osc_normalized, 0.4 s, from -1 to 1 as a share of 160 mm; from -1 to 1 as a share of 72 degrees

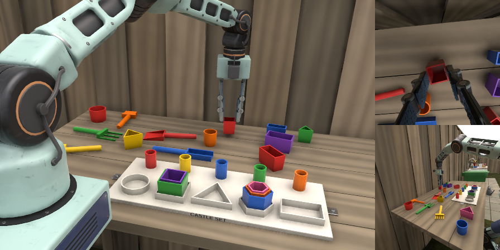R 652 -231 834, 0 1 -100, 17 -99 0, 37. Base. Camera -315 -345 1202, 89 23 -39, 26 -97 1

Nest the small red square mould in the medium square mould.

[-0.231, 0.047, 0.381, -0.001, 0.006, -0.016, 0.54, 0.000, 0.000, 0.000]
